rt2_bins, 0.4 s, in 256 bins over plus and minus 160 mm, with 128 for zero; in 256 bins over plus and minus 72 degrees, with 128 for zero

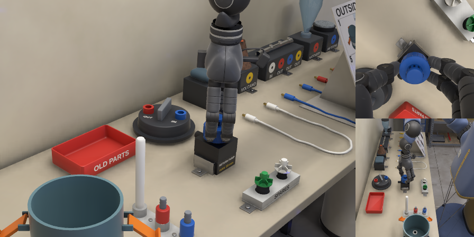R 549 115 93, 0 0 -100, -64 77 0, 44, tips 0 -35 176, 15 31 177, -15 31 178. Camera -43 921 616, 58 -67 -46, -74 -67 4

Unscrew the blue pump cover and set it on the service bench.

0 128 128 128 128 128 204 207 128 128 128 128 128 128 128 128 128
